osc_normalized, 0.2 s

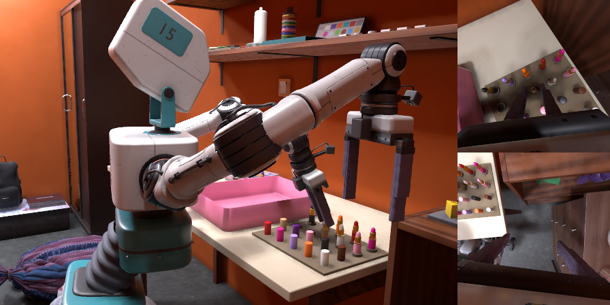R 389 -470 246, 0 0 -100, 0 -100 0, 128. L 531 -94 72, 42 -3 -91, -9 -100 0, 35. Base. Camera -87 -1075 463, 30 94 -17, 95 -30 2

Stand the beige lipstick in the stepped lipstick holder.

[0.000, 0.000, 0.000, 0.000, 0.000, 0.000, -1.00, 0.001, 0.002, -0.114, 0.000, 0.000, 0.000, 0.45, 0.000, 0.000, 0.000]
